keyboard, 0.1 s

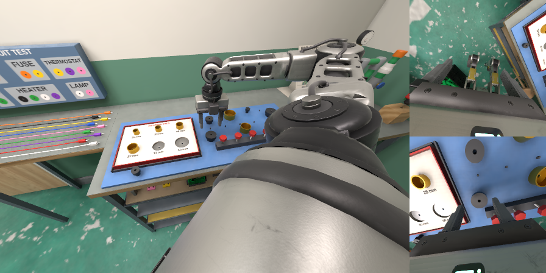R 23 362 424, 0 100 0, 98 0 18, 65. L -338 157 2, 0 100 0, 60 0 80, 110. Base. Head -53 46. Camera 1214, 0 72 70, 100 0 0

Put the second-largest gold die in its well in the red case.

R> d24 w7 e1
